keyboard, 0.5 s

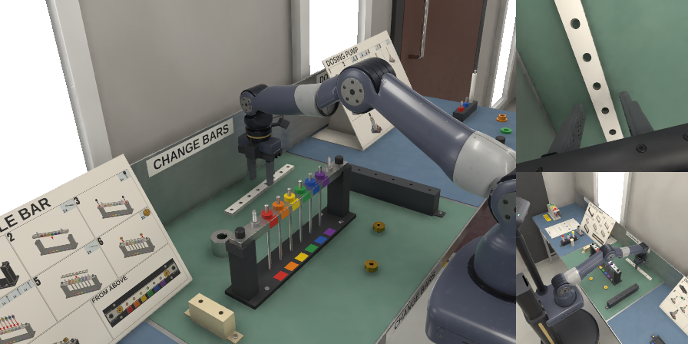R -30 675 1223, 0 100 0, 81 1 -58, 46. Base. Camera 712, -3 47 88, 100 6 0

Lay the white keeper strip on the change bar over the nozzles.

> a1 f6 w1 q1 x6
